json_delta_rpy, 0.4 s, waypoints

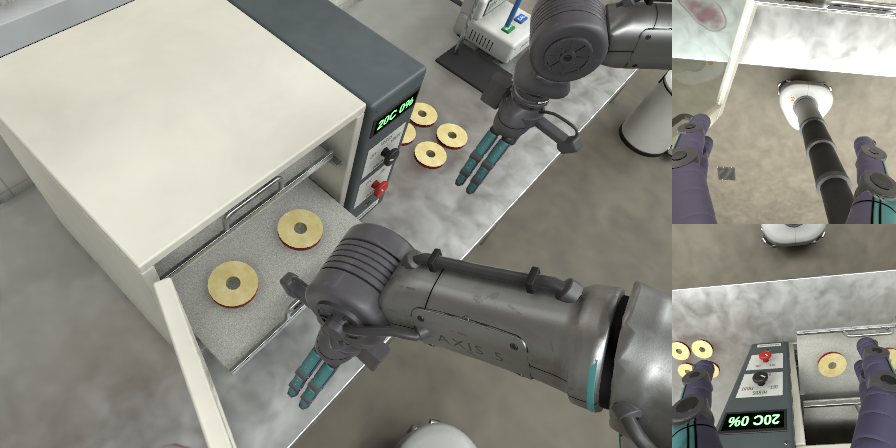R 378 -91 263, 0 0 -100, 0 100 0, 83, tips 0 -50 96, 8 49 97, -8 49 97. L 353 193 215, 0 0 -100, 0 -100 0, 83, tips 0 50 96, 8 -49 97, -8 -49 97. Camera 298 329 679, 29 -45 -84, -72 -68 11

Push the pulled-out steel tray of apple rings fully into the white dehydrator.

{"right": {"position": {"x": -0.3, "y": 0.3, "z": -28.6}}, "left": {"position": {"x": -0.3, "y": 0.4, "z": -29.5}}}
